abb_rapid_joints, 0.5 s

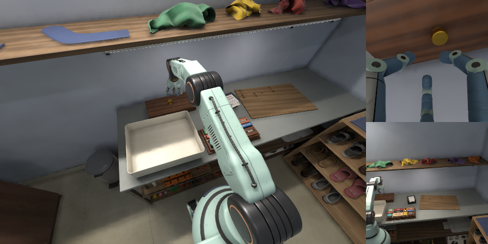R joints -1 63 45 0 52 -44, 755 19 144, 27 0 -96, 68 71 19, 44, tips 0 -30 147, 26 15 147, -26 15 147. Torso joints 321. Base. Head -19 53. Camera 39 187 765, 57 -19 -80, -32 -95 0
MoveAbsJ [-1.5,63.0,45.1,-0.5,52.3,-43.7], vmax, fine, tool0;
g_MoveTo 43.6;
Set_thumb [0.0,-29.6,147.0];
Set_index [25.9,15.0,146.9];
Set_middle [-25.8,15.1,146.7];
Set_torso [321.2];
Set_base [0.0,0.0,0.0];
Set_head [-18.5,52.8];

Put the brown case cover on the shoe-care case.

MoveAbsJ [-1.4,63.0,45.1,-0.4,52.3,-43.8], vmax, fine, tool0;
g_MoveTo 43.7;
Set_thumb [0.0,-29.7,146.3];
Set_index [26.0,15.0,147.1];
Set_middle [-26.3,14.8,146.4];
Set_base [0.0,29.4,0.0];
